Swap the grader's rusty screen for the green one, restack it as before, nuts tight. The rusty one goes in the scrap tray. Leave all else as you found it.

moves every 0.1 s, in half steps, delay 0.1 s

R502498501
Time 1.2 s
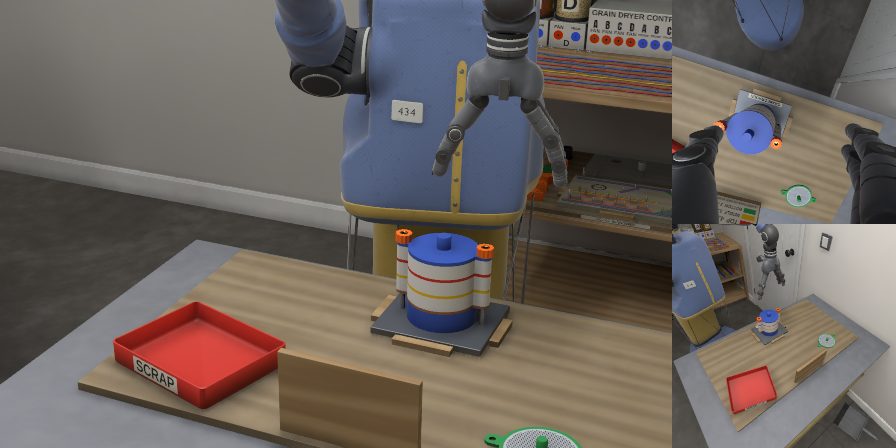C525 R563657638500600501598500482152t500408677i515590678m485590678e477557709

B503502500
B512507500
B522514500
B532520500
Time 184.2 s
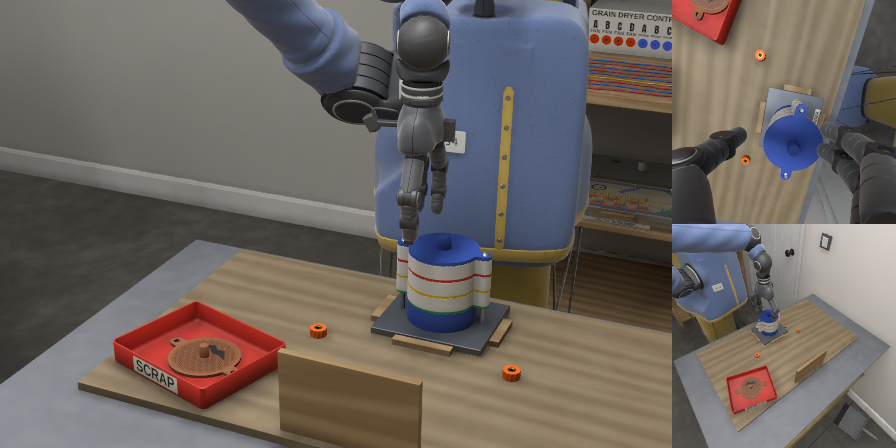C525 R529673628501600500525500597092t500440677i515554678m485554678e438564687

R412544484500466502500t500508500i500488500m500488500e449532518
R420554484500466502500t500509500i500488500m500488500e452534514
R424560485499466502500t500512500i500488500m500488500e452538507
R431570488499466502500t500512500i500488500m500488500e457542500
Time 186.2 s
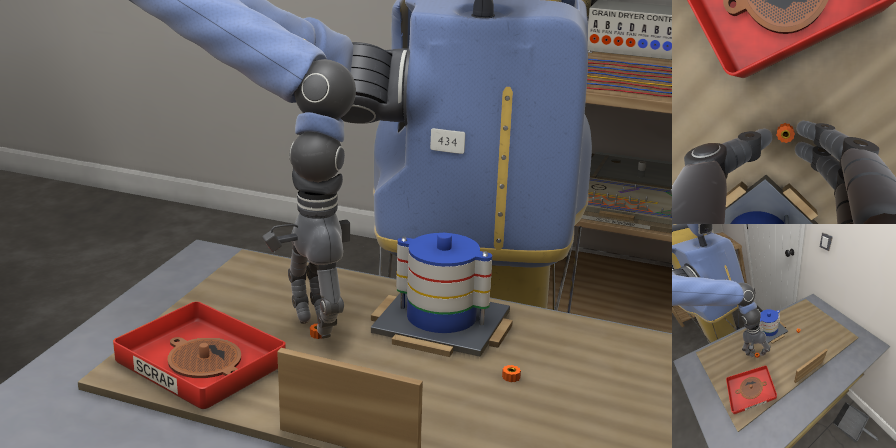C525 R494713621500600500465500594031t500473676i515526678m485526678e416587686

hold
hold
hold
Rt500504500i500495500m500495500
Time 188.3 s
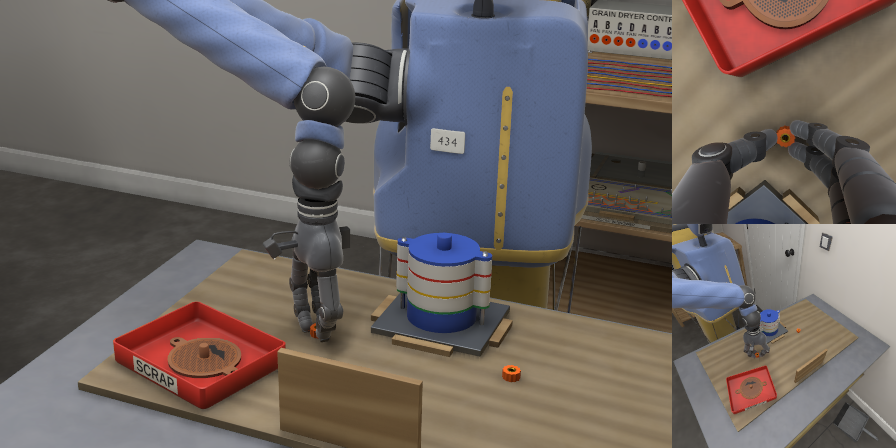C525 R494714621500600500464500593015t500480676i515517678m485517677e416587686

R521444511500452502500e516464517
R533434517500424502500t500510496i500492497e523458519
R544428522502406501500t500511496i500491497m500493498e527450520
R547428526502398501500e530450522
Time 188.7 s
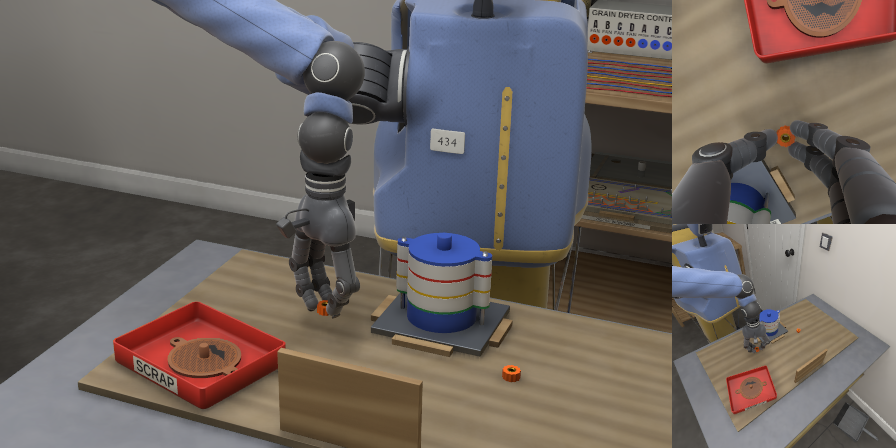C525 R498703623500600500435500576015t500480676i515517678m485517677e420579690

R551430525500394500500e530450524
R554432526502394500500e530452524
R554432526502396501500e534454523
R554434526502396501500e534456523
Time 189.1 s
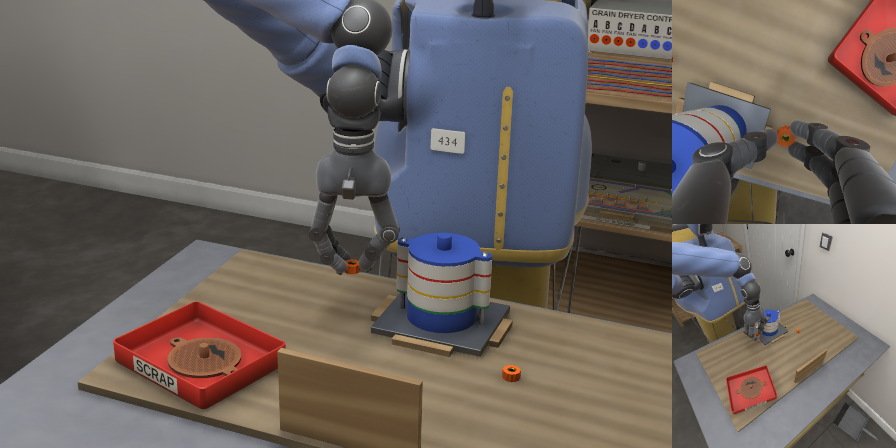C525 R510686629500600500400500497014t500480676i515517678m485517678e430564697

R554434528502394500500e533456527
R554436528502398500500e533458527
R552442527500406500500e533462525
R544450522500420500500e528468522
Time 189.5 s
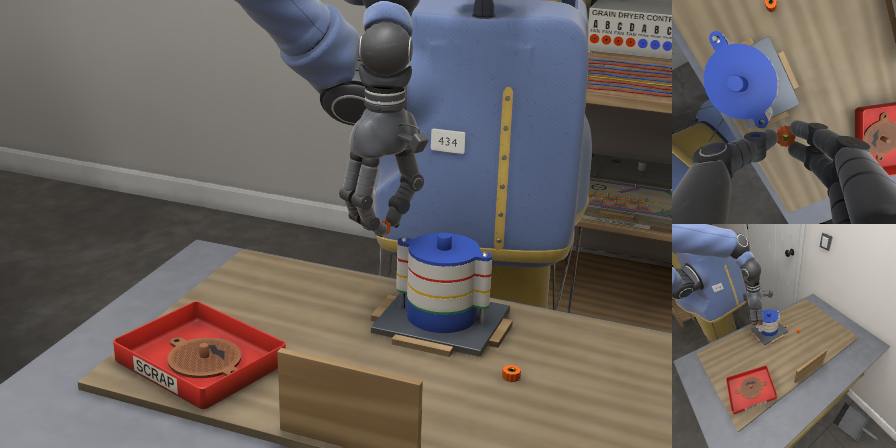C525 R520674634500600500426500433014t500480676i515517678m485517678e436556701

R530466515502444500500
R519480510502464500500
R509490504
hold
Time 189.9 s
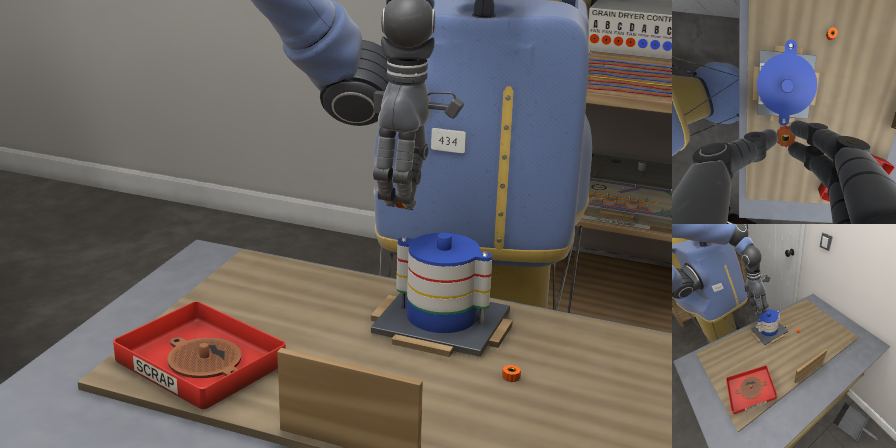C525 R527666637500600500464500407014t500480676i515517678m485517678e442551705

R502498501500500500500
hold
hold
R503506503500498500500
R503516503500494500500
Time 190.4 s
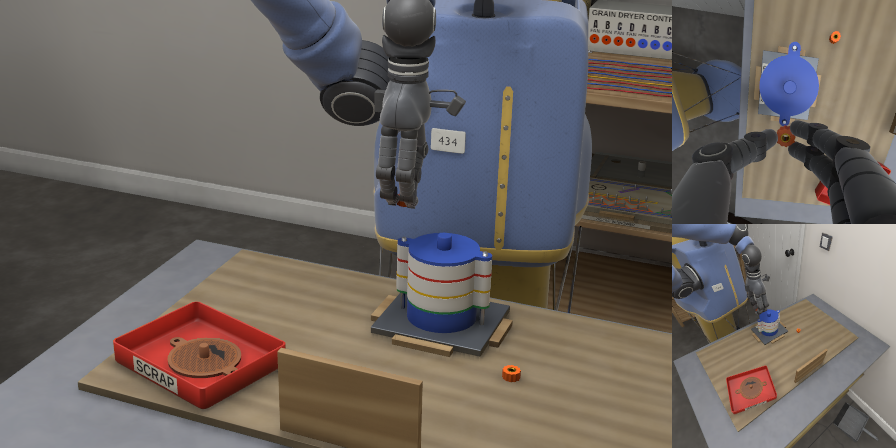C525 R527666637500600500465500406014t500480676i515517678m485517678e441551705

R500530502500488500500
R500540502500484500500
R502542501500488500500e497514480
R502536501
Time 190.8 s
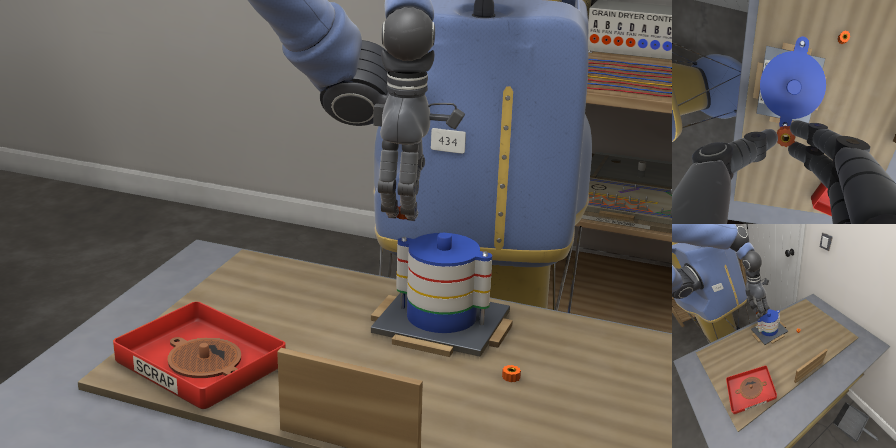C525 R527673638500600500473500404014t500480676i515517678m485517678e441553702

R503526503
R503520503
R502514501
R502508501
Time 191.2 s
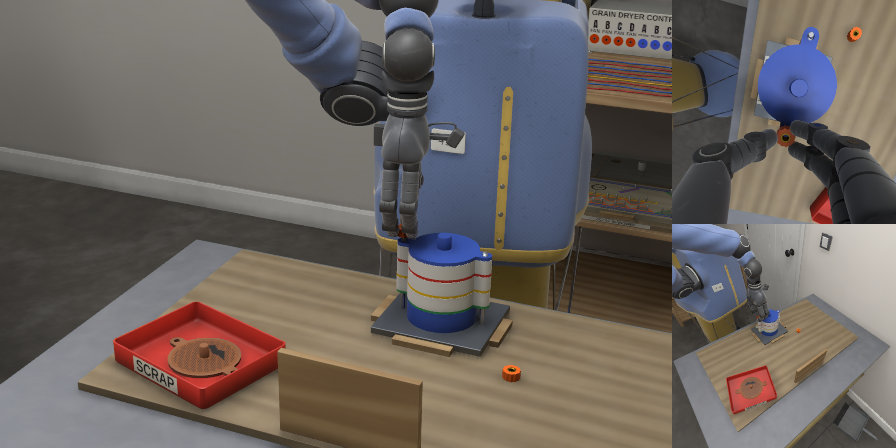C525 R527680638500600500475500403014t500481676i515517678m485517678e441555698

R502504501
hold
hold
R502502501500514500500
R502500501500534500500
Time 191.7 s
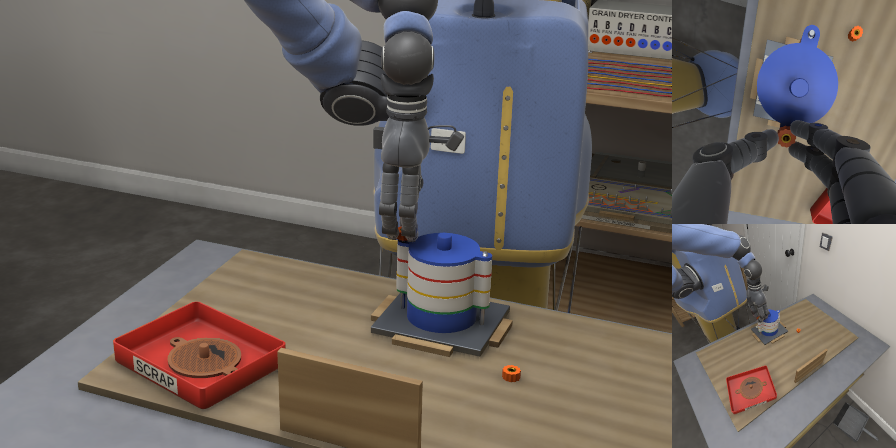C525 R527680638500600500475500403014t500481675i515517678m485517678e441555698

R502500501500562500500e494508493
R504502501500584500500
R504502501500594500500e491514488
R504500501500598500500
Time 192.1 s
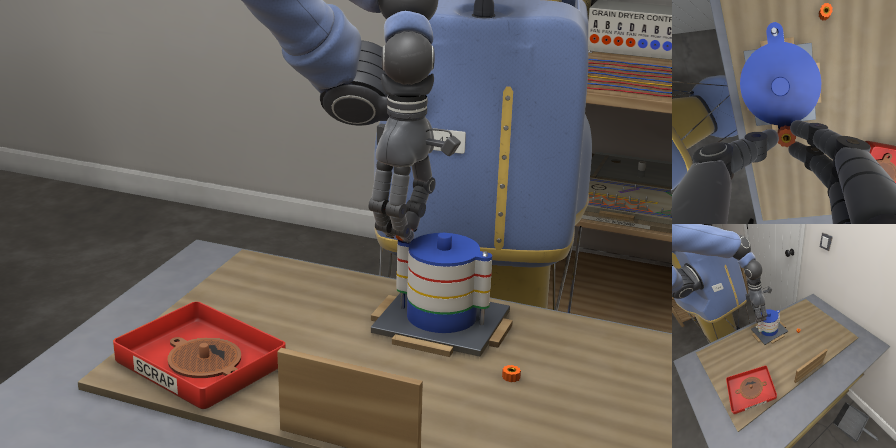C525 R527680638500600500437501423014t500481675i515517678m485517678e439557696

R504500501500596500500
R502502501500596500500t500509497m500491497e493512489
R502502501498596500500
R502500501500596500500
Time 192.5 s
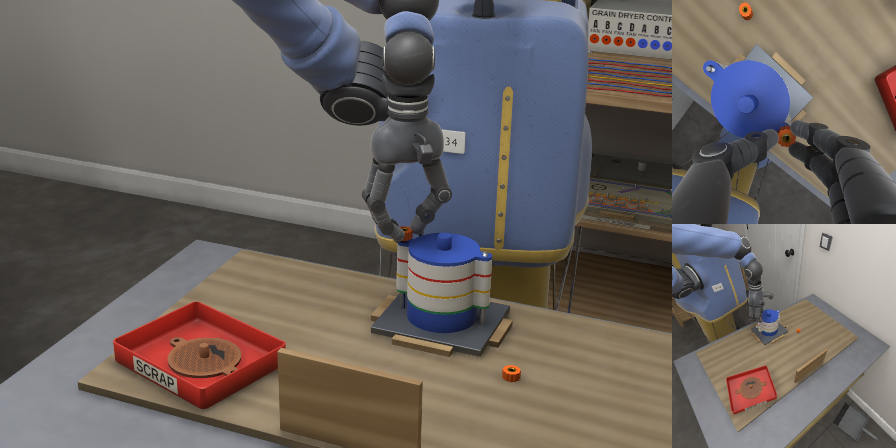C525 R527680637500600500400500494014t500481676i515517678m485517678e438560694

R502500501500596500500e493516487
R502502501500596500500
R502500501500596500500e493512489
R502500501500596500500
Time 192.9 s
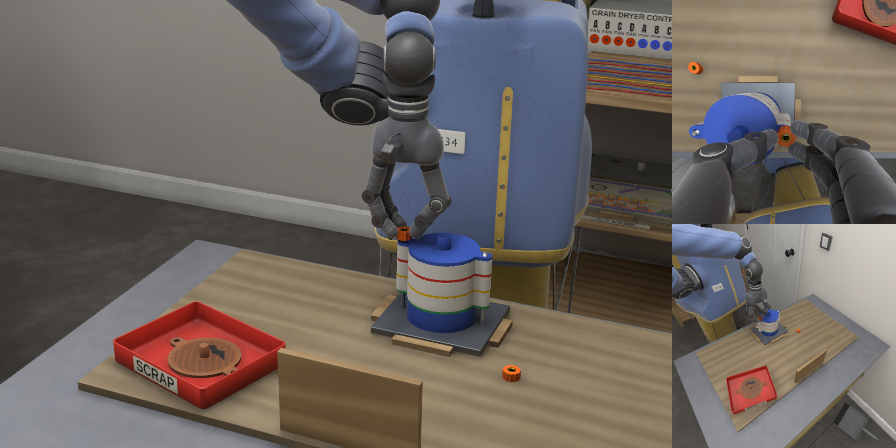C525 R527680637500600500422500562014t500481676i515517678m485517678e436562692

R502502501500596500500e493514489
R502500501500596500500
R502500501500598500500e491516490
R502502501501596498500
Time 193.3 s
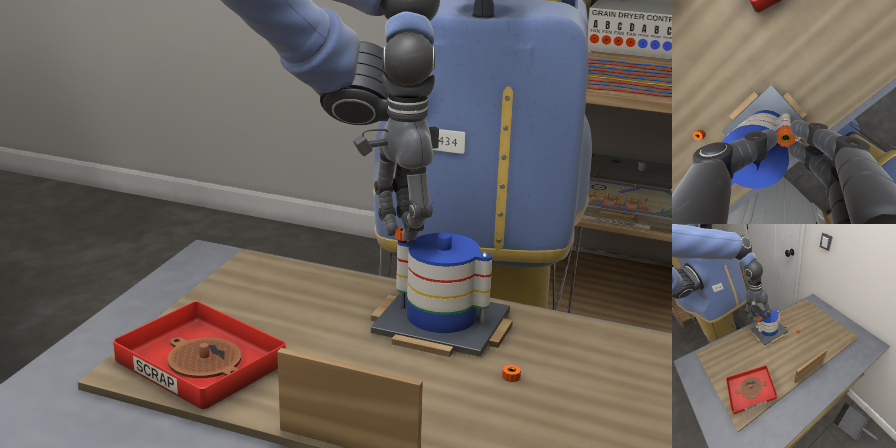C525 R527680636500600500484500599014t500481676i515517678m485517678e435565690

R502500501501594498500e490514492
R502500501500594500500
R503500503500598500500
R503500503500598500500e490516492
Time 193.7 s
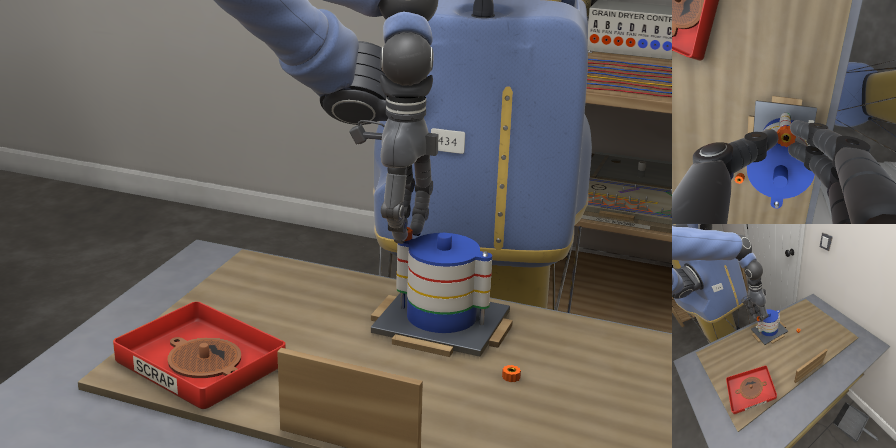C525 R527680636500600500545500589014t500481676i515517678m485517678e434566689

R502502501500596500500
R503500503500594500500e490514492
R503500503500596498500e488514495
R502502501500596498500
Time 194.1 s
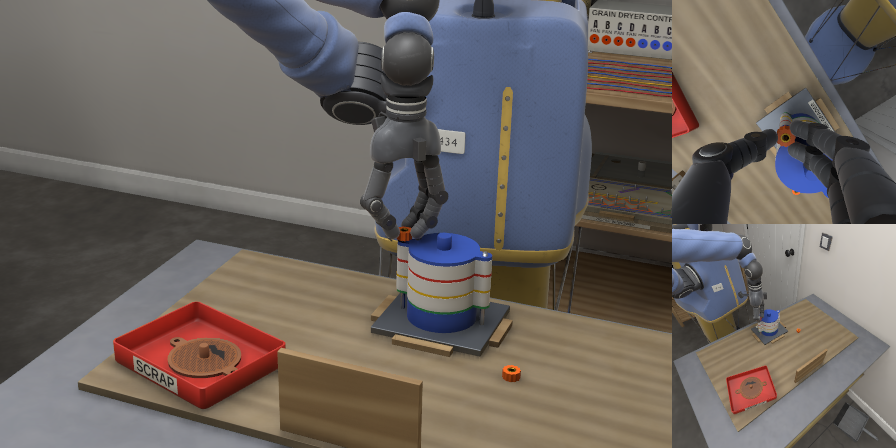C525 R526680637500600500593500536014t500480676i515517678m485516678e432569687

R503500503500596498500e488514495
R503500503500596498500
R503500503500596500500e490514494
R502500501500596500500
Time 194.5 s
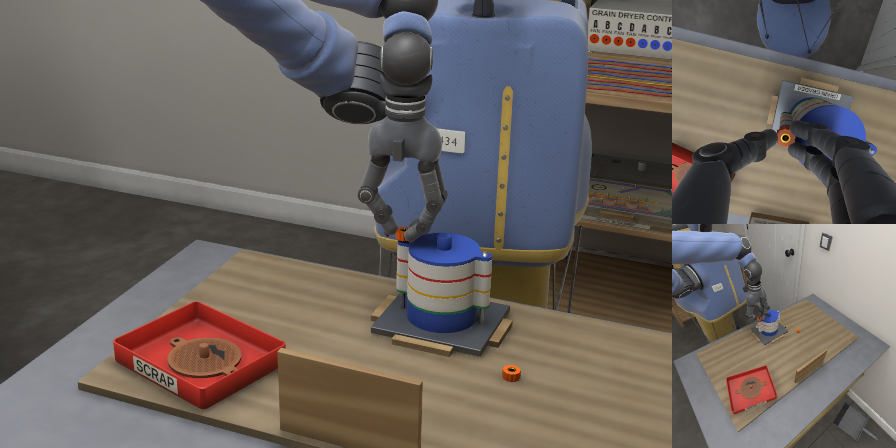C525 R526680637500600500590500456014t500480676i515517678m485516678e431572686

R505500503500596498500e490514494
R503500503500594498500
R502500501500590498500e496508499
R504494501500568500500e505486513
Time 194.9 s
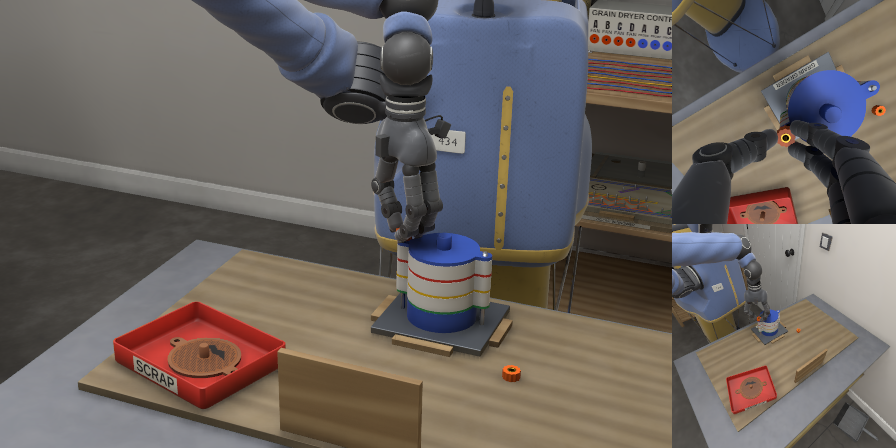C525 R527680638500600500539500408014t500481676i515517678m485516678e430573685

R503492503498540500500e509474520
R502492501498518500500e504484516
hold
hold
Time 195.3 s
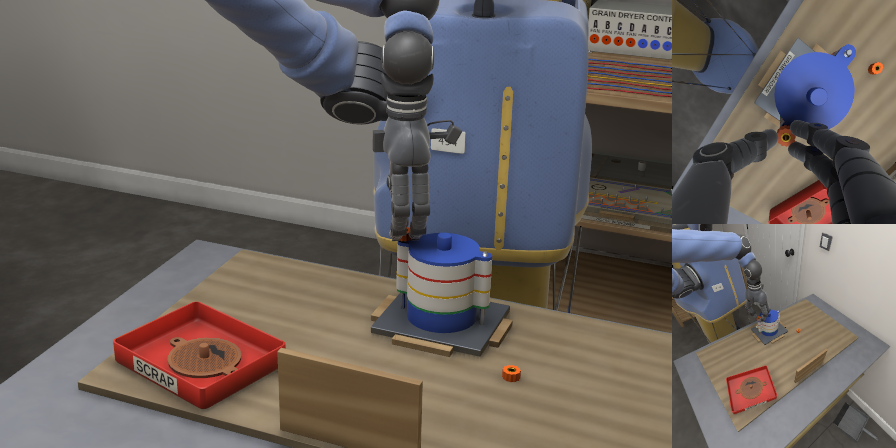C525 R527680638500600500513500401014t500481676i515517678m485517678e432569687

hold
R502498501t500506498i500494498m500495498
R504504501500498500500t500501500i500499500m500499500
R504504501500494500500t500499500i500501500m500501500
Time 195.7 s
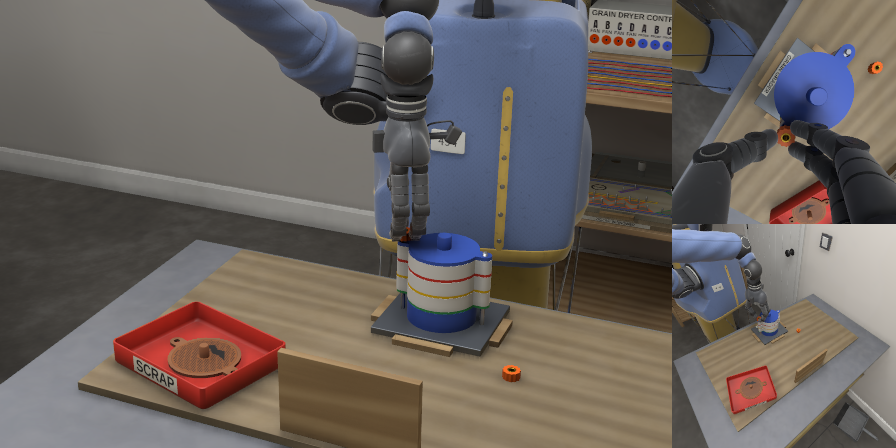C525 R527680638500600500513500401014t500481676i515517678m485517678e432569687

R502502501500488500500t500498500i500503500m500503500
R502500501500478500500t500497500i500504500m500504500
R502500501500464500500t500494500i500507500m500507500
R502498501500440500500t500492500i500508500m500509500e499494506
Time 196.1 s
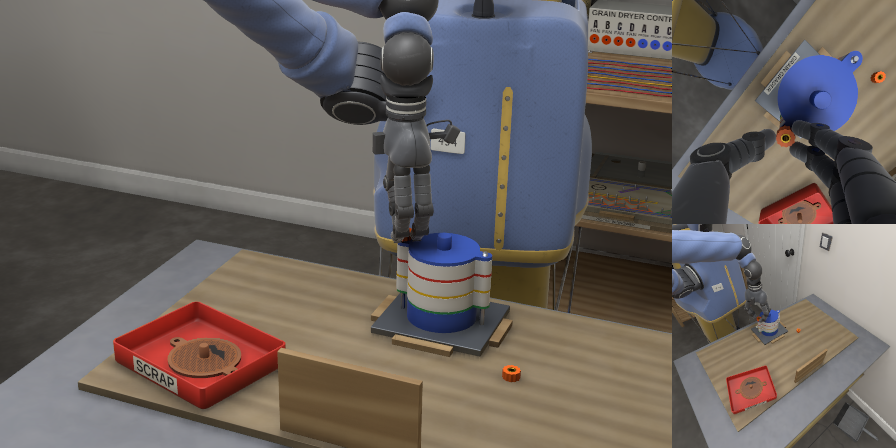C525 R527681637500600501530500405022t500476676i515521678m485521678e431570687

R500498502499420502500t500496500i500505500m500506500
R500498502499412502500m500503500e502492508
R502498501500408500500
R502496500500406500500e500494508
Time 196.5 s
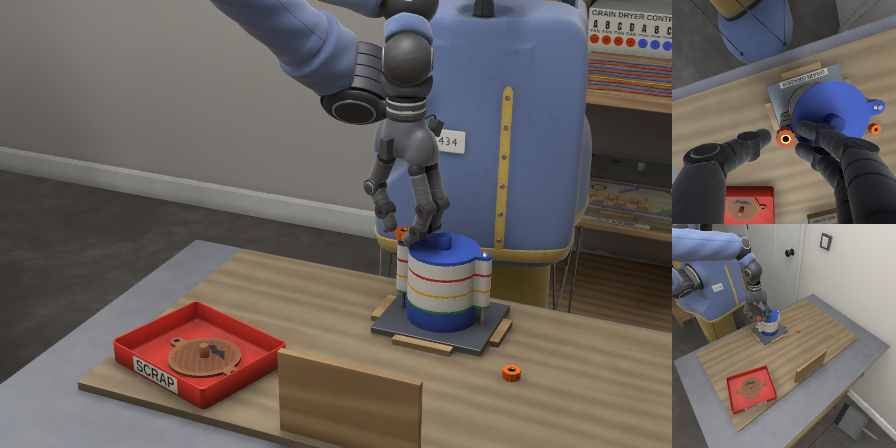C525 R527681637500600500582500442032t500472676i515526678m485526678e432568689

R502498500500408502500
R502498500500408502500e506492507
R502498500500408502500
R502496501500406500500e502492508
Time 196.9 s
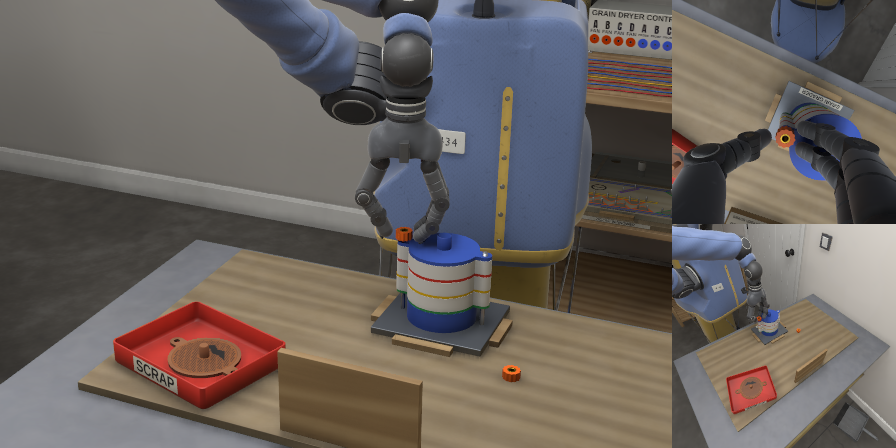C525 R526681637500600500600500501032t500472676i515526678m485526678e434566690

R502498501500404500500
R502498500500404502500e505492505
R504498499500404502500
R506496501500406500500e506490509
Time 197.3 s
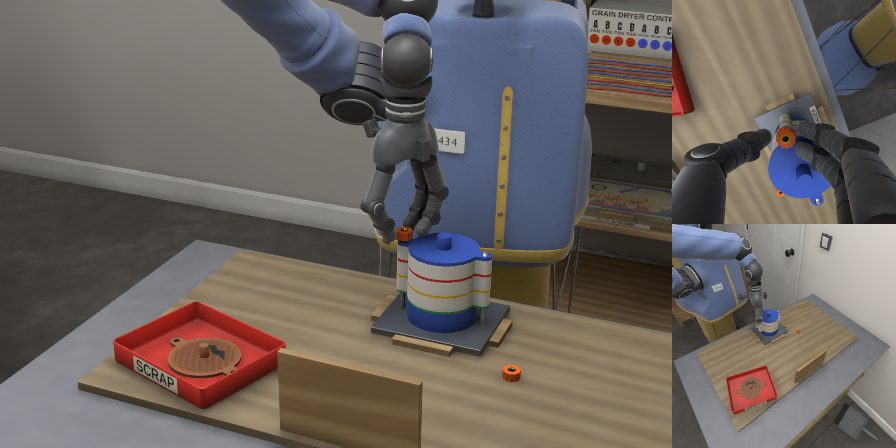C525 R526681637500600500573500568032t500472676i515526678m485526678e435564691

R504498501500404500500
R502498501500404500500e506490507
R504498501500406500500
R504498501498404500500e506492509
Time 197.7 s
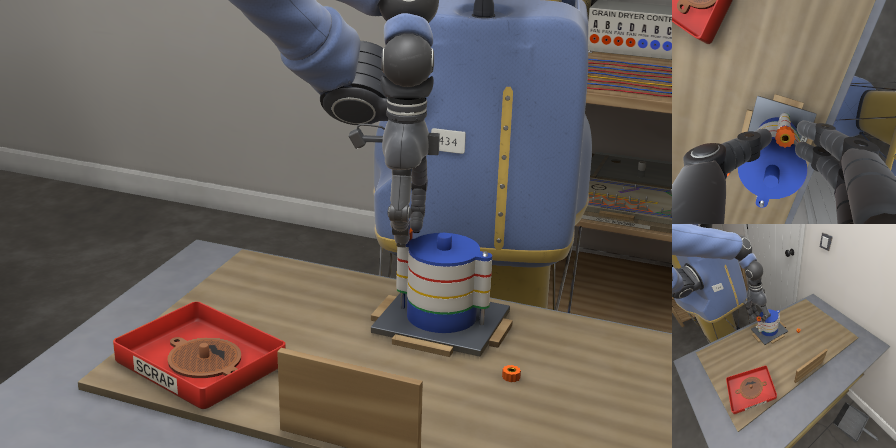C525 R527680636500600501500499600032t500472676i515526678m485526678e438560693

R505498503499404502500
R505498503500402502500e506490509
R505498503500404500500
R502498501500406500500e502492510
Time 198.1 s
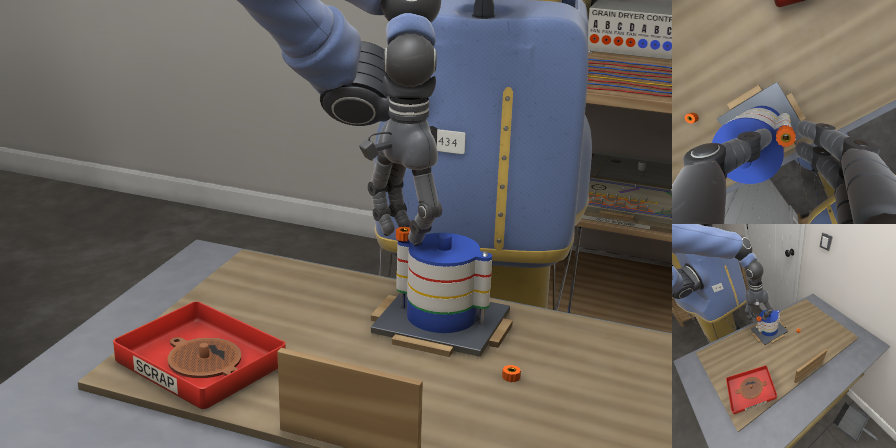C525 R527681637500600500440500580032t500472676i515526678m485526678e440558695

R500498502500404500500
R503496503500404500500e506490509
R503498503500406502500
R503498503500404502500e506490509
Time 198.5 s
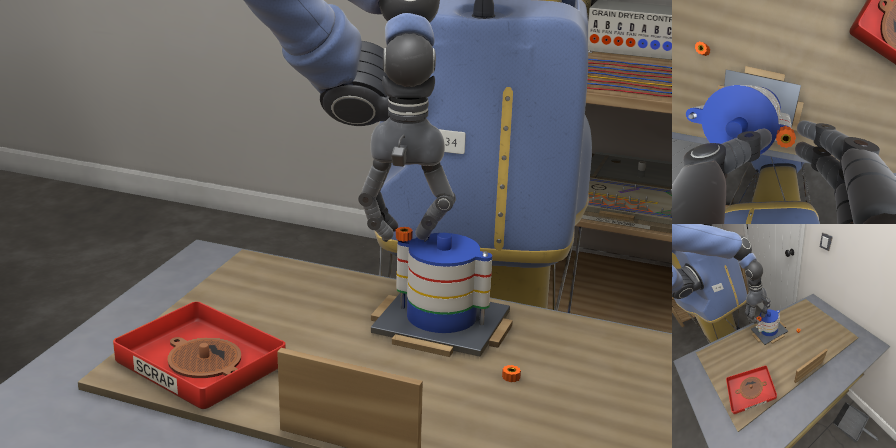C525 R527681637500600500401500511032t500472676i515526678m485526678e442555697

R503498503500404500500
R503496503500406500500e503490512
R501498504500406500500
R501498504500404500500e507490511
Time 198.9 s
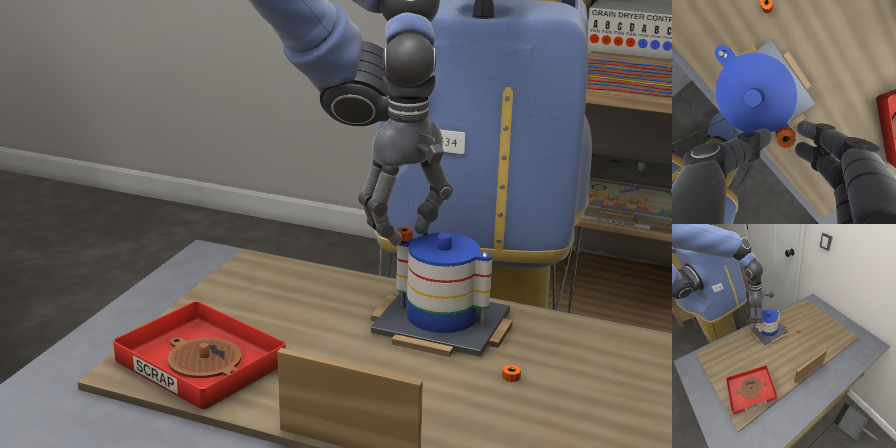C525 R527681637500600500414500449032t500472676i515526678m485526678e443553699

R501498504500402502500
R501496504500408502500
R500498502500432500500e489508497
R502500501500462500500e475524483
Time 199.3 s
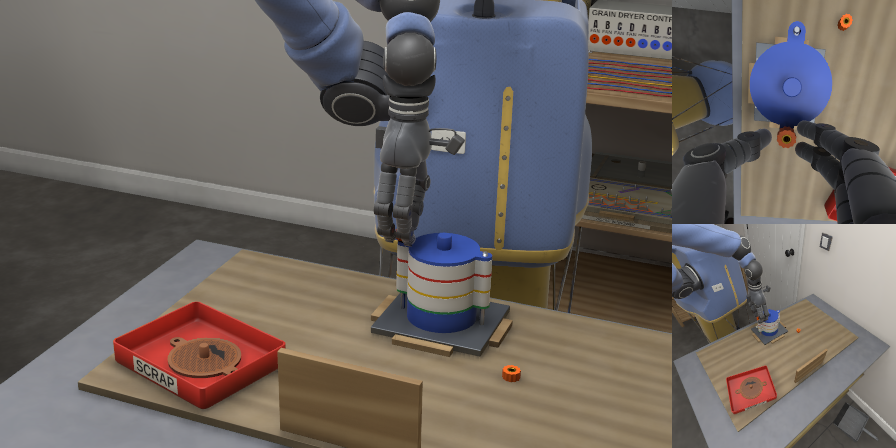C525 R527680638500600500471500404032t500472676i515526678m485526678e444551701

R502500501500484500500
hold
hold
hold
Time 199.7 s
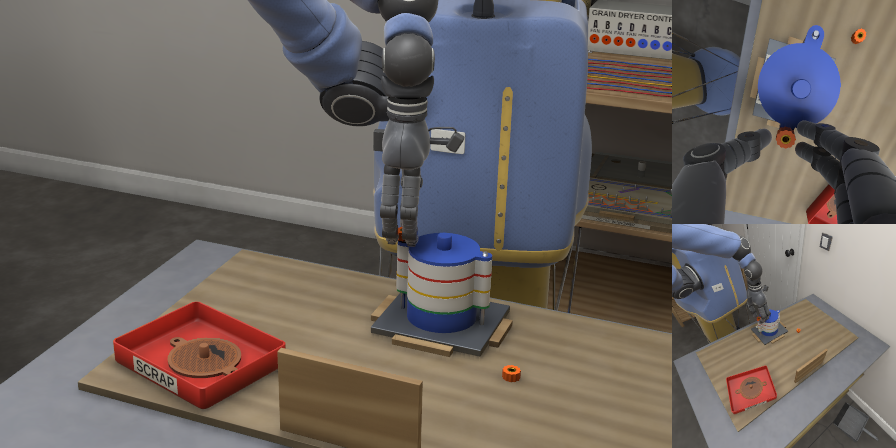C525 R527681638500600500478500402032t500472676i515526678m485526678e443553699

R500500502500502500500t500502500i500496500m500497500
Rt500504500i500494500m500495500
R500498502500504500500
R502496501500506500500t500504500i500494499m500495500
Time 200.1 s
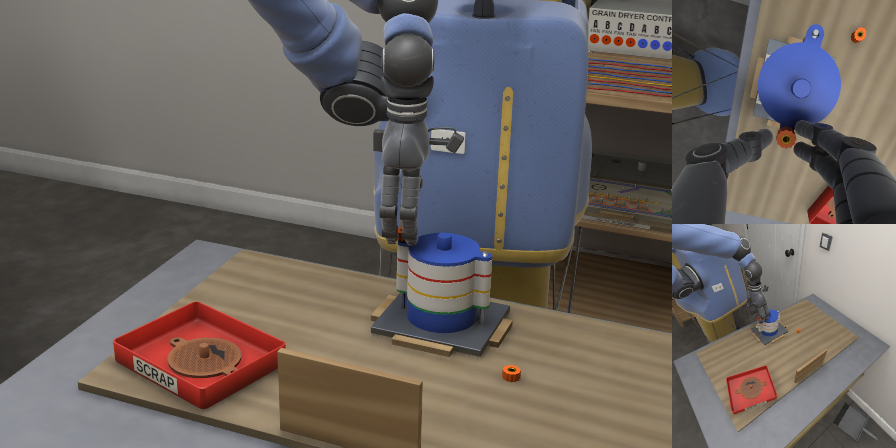C525 R527681638500600500477500403026t500475676i515522678m485523678e442554699

R502498501500510500500t500504500i500494499m500495500
R502498501500518500500t500504500i500495500m500495500
R502498501500538500500t500504500i500501500m500495500
R502498501500558500500t500499500i500499500m500499500
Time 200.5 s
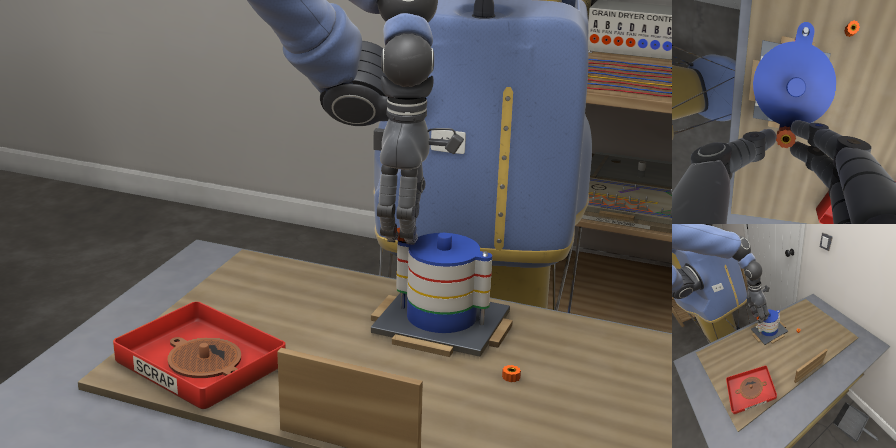C525 R527681638500600500460500408017t500479676i515518678m485519679e441555698

R502498501500574500500t500505498i500495498m500496498e492510492
R504498501498588500500t500510496i500490497m500492497
R504498501498594500500t500514495i500489496m500490496
R502498500500594500500i500489496e489514490
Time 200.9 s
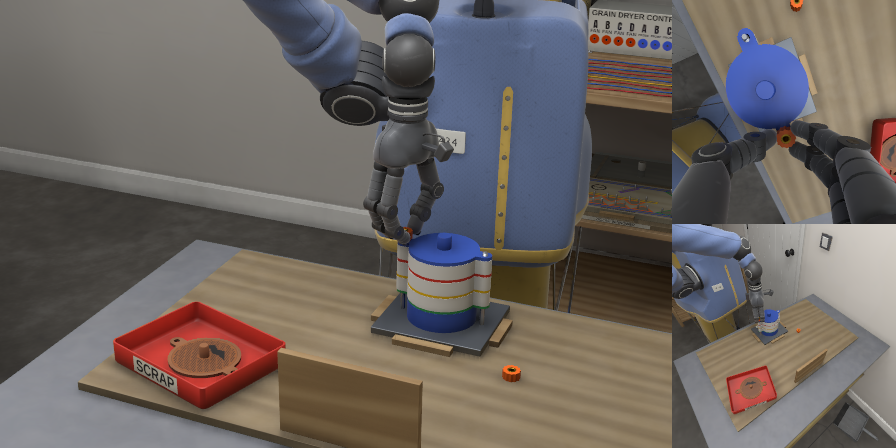C525 R527681637500600500413500450015t500480676i515517678m485517678e440557696

R502498500500594500500t500513495i500488496m500490496
R502496500500596500500i500489496m500491497e489512490
R502496500500596498500
R502498500500596500500e489514490
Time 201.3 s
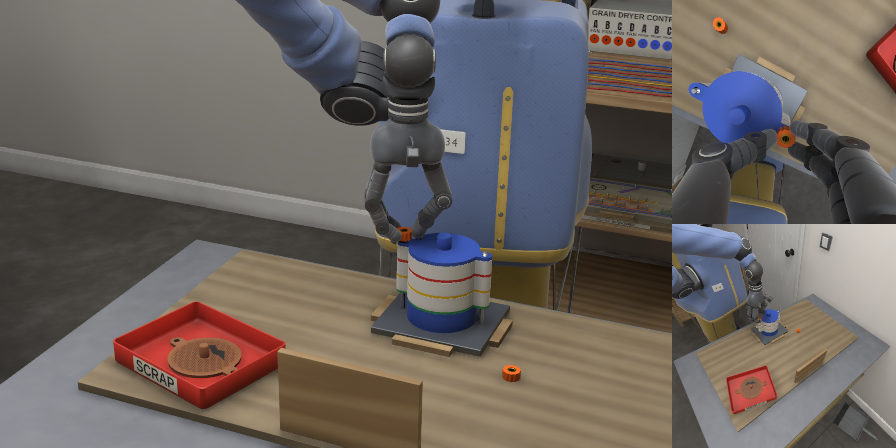C525 R527681637500600500401500511014t500480676i515517678m485516678e439559694

R502498500500594500500
R502496500500594500500e490512492
R500496500500594500500
R500498502498596500500e490512494
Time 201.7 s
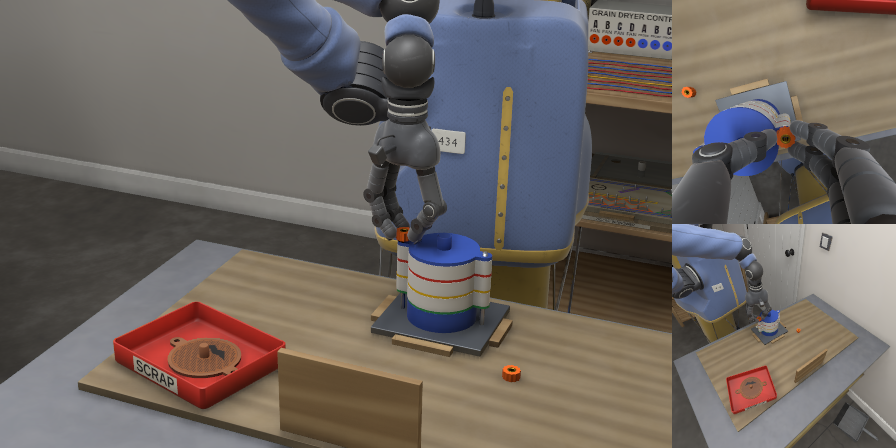C525 R527681637500600500440500580014t500480676i515517678m485516678e437562692

R500498502498594500500
R500496502500596500500e488514493
R499496502500596500500
R499496502500596500500e488512495
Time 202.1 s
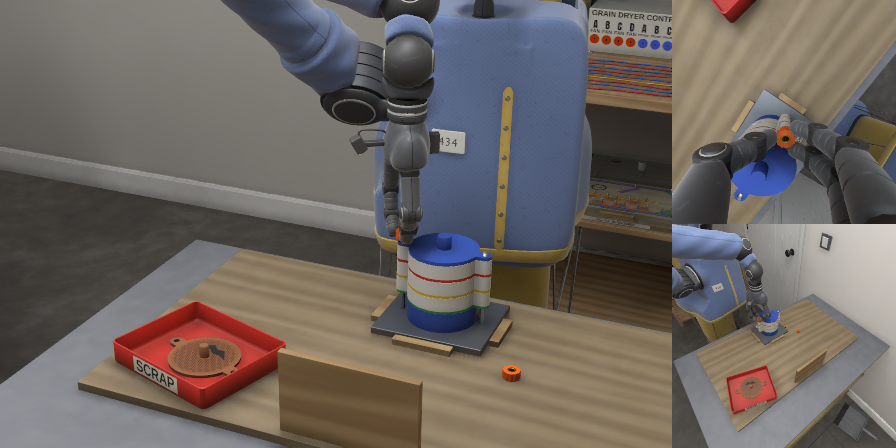C525 R527681636500600500500500600014t500480676i515517678m485516678e435564691

R499498502500594498500
R501498504500594500500e488512495
R501496504500594500500
R501496504500594500500e491510496
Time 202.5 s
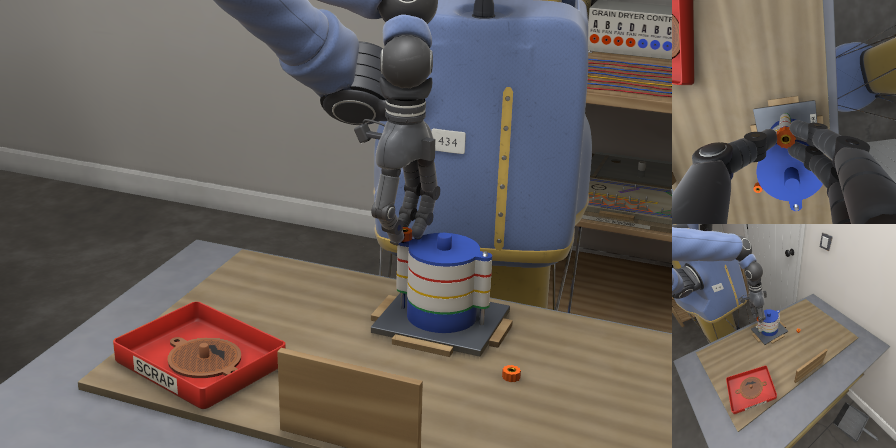C525 R526681637500600500566500575014t500480676i515517678m485516678e433566689

R501498504500594500500
R501498504500594500500e492512494
R501496504500594500500
R501496506500594500500e490512494
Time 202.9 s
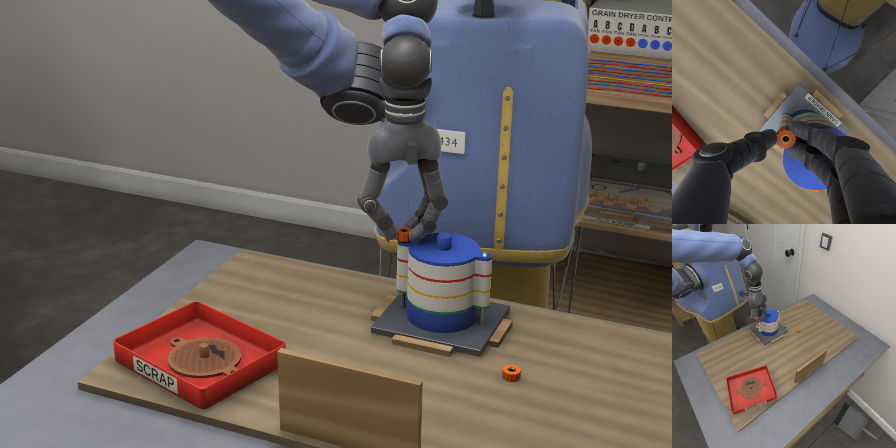C525 R526681637500600500600500504014t500480676i515517678m485516678e432569688

R501498504500596500500
R503496503500596500500e493512496
R503496503498594500500
R503496503498592500500e493510496
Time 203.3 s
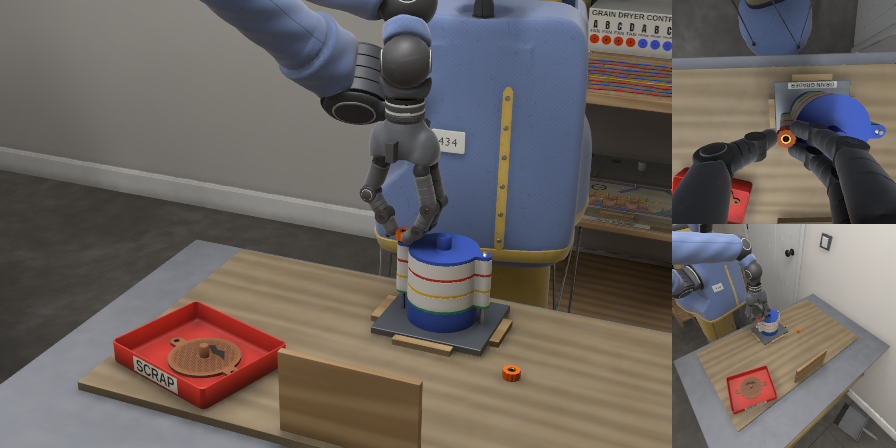C525 R526681637500600500582500443014t500481676i515517678m485516678e431571687

R503498503500594500500
R503498503500596498500e492512494
R505496503500584498500
R503496503500546500500
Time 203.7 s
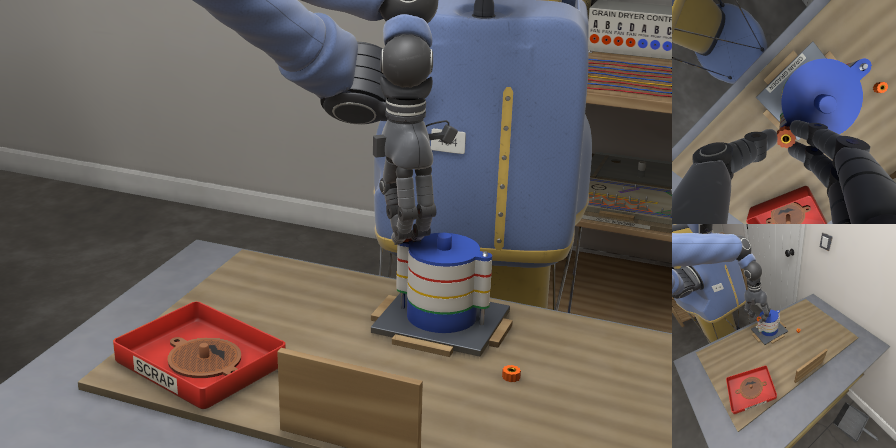C525 R527681638500600500518500402014t500481676i515517678m485517678e430573685

hold
hold
Rt500512495i500490496m500492497
R502496501500498500500t500505498i500495498m500496498
R502496501500494500500t500499500i500501500m500501500
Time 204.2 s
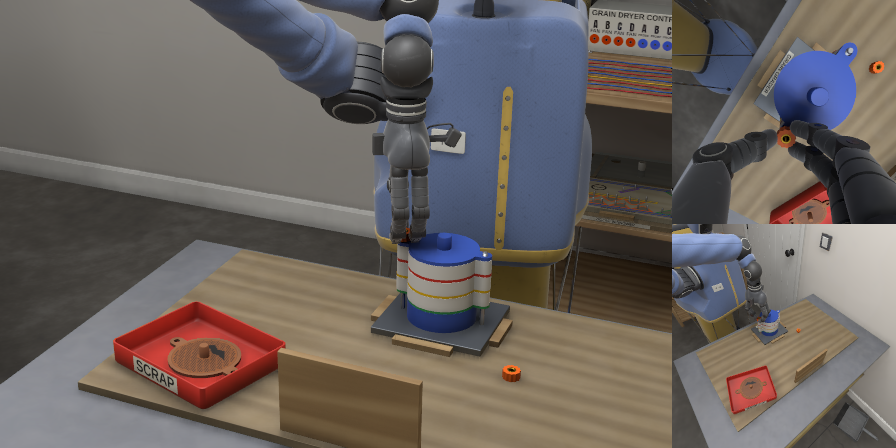C525 R527681638500600500513500401014t500481676i515517678m485517678e430573685

R502496501500488500500t500498500i500502500m500502500
R502496501500478500500t500497500i500503500m500503500
R502494501500464500500t500496500i500503500m500504500e500494508
R502494501500440502500t500494500i500507500m500508500
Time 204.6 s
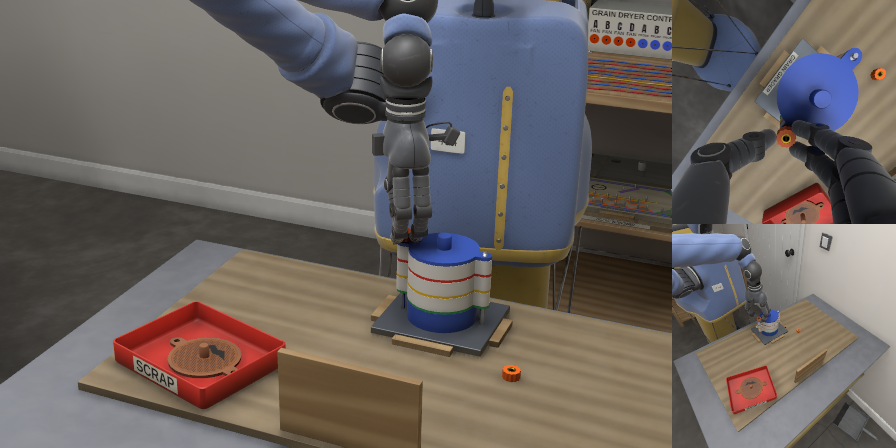C525 R527681638500600500526500403019t500478676i515520678m485519678e430573685

R502494501500418502500t500496500m500508500
R500498500500410500500i500504500m500505500e498496509
R498500500500410500500m500501500
R500498500500408502500e499494506
